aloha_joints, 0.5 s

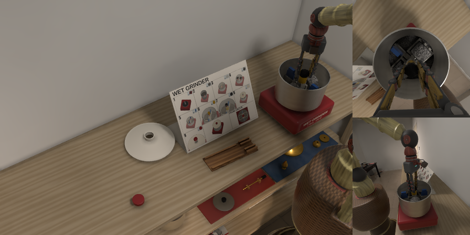R joints 37 -2 27 98 0 56 -160, 428 -303 258, 0 0 -100, -84 -54 0, 38. Torso joints 276. Base. Camera -36 1078 1360, 46 -51 -73, -74 -67 -1
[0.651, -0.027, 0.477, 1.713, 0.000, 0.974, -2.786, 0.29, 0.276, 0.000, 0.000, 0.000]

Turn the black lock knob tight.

[0.650, -0.018, 0.476, 1.705, -0.001, 0.981, -2.770, 0.24, 0.276, 0.000, 0.000, 0.001]
